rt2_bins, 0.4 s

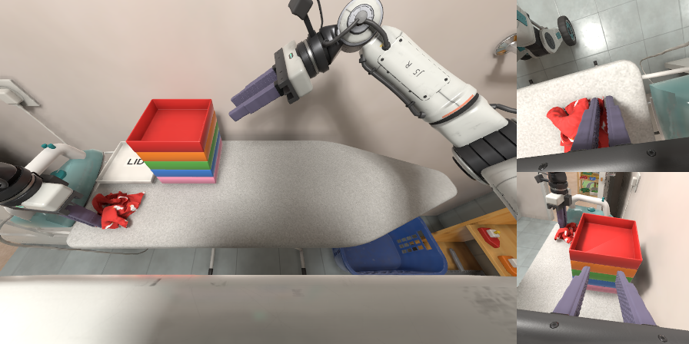R 498 50 1099, 0 82 -57, 100 0 0, 44. L 297 429 892, 0 -6 -100, 13 99 -6, 12. Base. Head 0 55. Camera 142 -1 1342, 57 0 -82, 0 -100 0

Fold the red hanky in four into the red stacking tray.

0 128 128 128 128 128 128 167 128 126 130 128 128 128 243 128 128 128 128 128
